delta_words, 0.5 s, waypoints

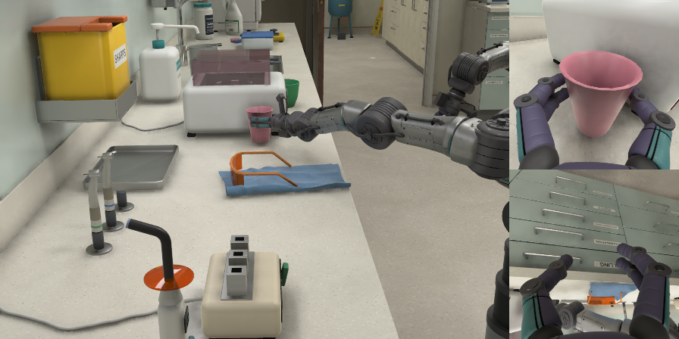R 405 425 1403, -43 90 -10, 27 2 -96, 40, tips 0 -26 96, 8 26 96, -8 25 97. L 8 409 1545, -65 10 76, 76 0 65, 53, tips 0 36 96, 8 -30 97, -8 -27 97. Camera 474, -1 33 94, 100 2 0

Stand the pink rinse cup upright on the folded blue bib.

R right 0 open 1t500499500i500500500m500500500 L right 21 up 55 near 53 close 14t500486499i500511499m500512498
